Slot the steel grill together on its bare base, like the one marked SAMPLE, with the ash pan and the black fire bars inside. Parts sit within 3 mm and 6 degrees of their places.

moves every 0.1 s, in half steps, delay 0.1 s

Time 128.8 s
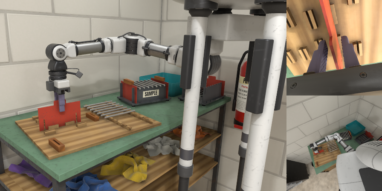C514 R419580492500600500566500425026e489515550

R500500500500500500474
hold
hold
hold
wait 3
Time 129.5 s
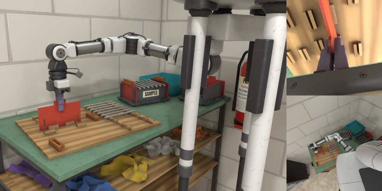C514 R419580492500600500566500425004e489515550

hold
R499488501
R499468501
R503448503
R507440507501502501500
R528450523501508501500e526464525
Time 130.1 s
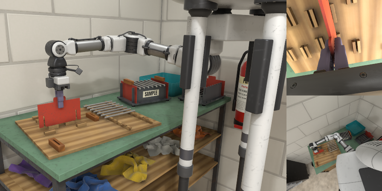C514 R419575492500600500566499425004e490513550

R558460549500516500500e551470556
R584470574500524500500e578472581
R599470585500528500500e595470586
R603468586500528500500e603470580
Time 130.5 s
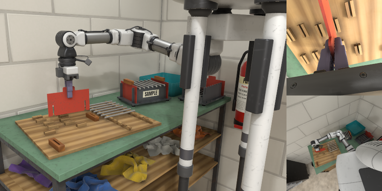C514 R432566504499600500556500417004e504505565

R605464584499528499500e611474574
R605464584499528499500e620472566
R605466584501530499500e623474556
R606466583501530499500e629478547
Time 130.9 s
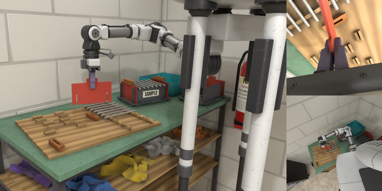C514 R450561519499600500541500409004e521501576

R607466582499528499500e634482538
R609466580499528499500e640484530
R610466579500530500500e642490518
R610464579501530499500e645494507
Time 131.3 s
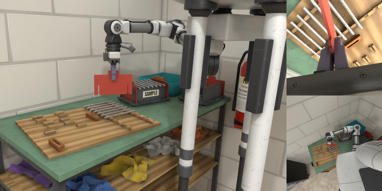C514 R471554536499600500522500402004e548498584

R610464579500528500500e644500495
R610466576500528500500e642504486
R610466576500528500500e641506476
R613470576499530499500e635510465
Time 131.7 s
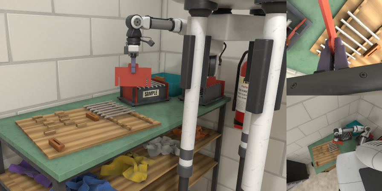C514 R493548552499600500502500400004e578497585

R614474574499530499500e632516456
R617482574500530500500e623524448
R617490574500530500500e617528443
R617496574500530500500e612506424
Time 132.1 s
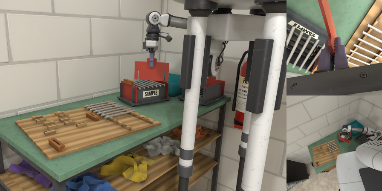C514 R519543569499600500479500402004e611502573

R617498571500530500500e602492415
R620496571501530499500e588500418
R620496568500528500500e575514425
R620500568500528500500e563492419
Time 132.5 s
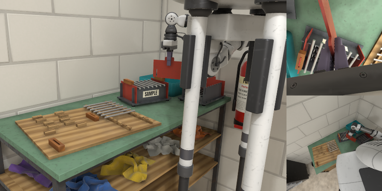C514 R542543584500600500459500409004e630503557

R621502567500530500500e554490422
R618510564501530499500e542502438
R609530559500528500500e537528455
R588544547500520500500e527532468
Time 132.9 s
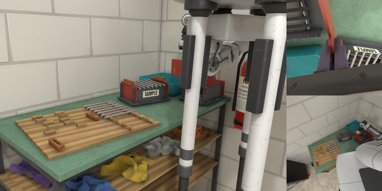C514 R563544596500600500443500418004e638503546

R553548528500512500500e519528480
R523534513
R506516503500502500500
hold
